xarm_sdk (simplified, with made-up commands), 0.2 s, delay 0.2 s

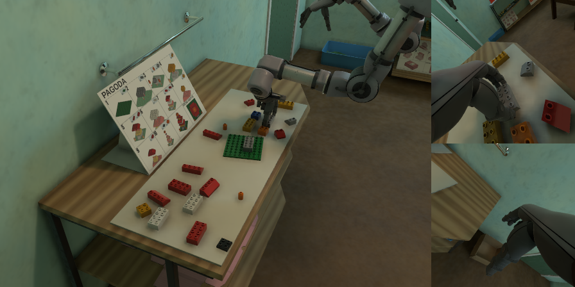R 401 -303 993, 1 -10 -100, 100 1 1, 96, tips 15 -12 123, 26 105 124, 5 106 125, -16 106 122, -40 102 103. L 435 179 791, 0 0 -100, -1 100 0, 58, tips 15 -8 125, 24 -81 126, 5 -81 125, -11 -40 63, -27 -38 57. Base. Camera 96 1397 1583, 34 -73 -59, -91 -42 0
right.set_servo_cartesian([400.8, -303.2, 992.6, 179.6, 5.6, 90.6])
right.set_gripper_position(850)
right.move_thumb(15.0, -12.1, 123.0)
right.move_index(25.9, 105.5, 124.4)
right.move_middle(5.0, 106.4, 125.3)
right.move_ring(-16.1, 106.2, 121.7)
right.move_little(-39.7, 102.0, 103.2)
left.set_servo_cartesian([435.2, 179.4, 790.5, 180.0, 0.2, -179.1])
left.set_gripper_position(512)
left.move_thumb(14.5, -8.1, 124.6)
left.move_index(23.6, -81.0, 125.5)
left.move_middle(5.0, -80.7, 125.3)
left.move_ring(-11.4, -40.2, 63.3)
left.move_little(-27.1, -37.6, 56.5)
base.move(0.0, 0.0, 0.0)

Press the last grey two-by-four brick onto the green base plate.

right.move_thumb(15.0, -12.0, 123.1)
right.move_index(25.9, 105.4, 124.4)
right.move_middle(5.0, 106.3, 125.3)
right.move_ring(-16.1, 106.2, 121.8)
left.set_servo_cartesian([435.4, 180.0, 801.6, 180.0, 0.2, -179.1])
left.set_gripper_position(377)
left.move_thumb(16.8, -41.9, 118.7)
left.move_index(22.6, -63.1, 122.5)
left.move_middle(5.0, -62.6, 120.3)
left.move_ring(-11.4, -40.2, 59.8)
left.move_little(-27.1, -37.6, 54.5)
